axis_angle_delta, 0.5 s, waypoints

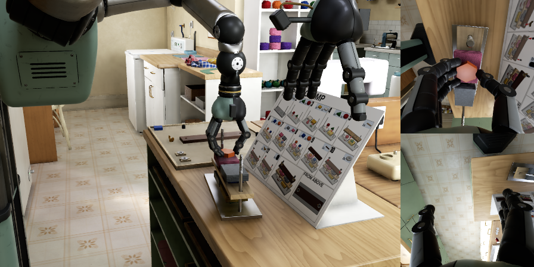R 455 -372 342, 0 0 -100, 0 100 0, 126, tips 0 -75 145, 23 74 147, 0 74 147, -23 74 147. L 469 68 118, -2 0 -100, 99 -16 -3, 35, tips 0 26 145, 23 -20 146, 0 -27 147, -23 -20 146. Base. Camera 96 -875 461, 29 91 -28, 95 -30 0

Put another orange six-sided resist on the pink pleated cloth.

right position: 0.0 0.0 0.0; thumb: 0.0 0.0 0.0; index: 0.0 0.0 0.0; middle: 0.0 0.0 0.0; ring: 0.0 0.0 0.0
left position: 0.1 -0.1 -0.4; rotation: -0.44 -0.84 -0.33 0.1; gripper: 3.7; thumb: 0.0 0.1 0.0; index: 0.0 -0.2 0.0; middle: 0.0 -0.1 0.0; ring: 0.0 -0.2 0.0
base: 0.0 0.0 0.0
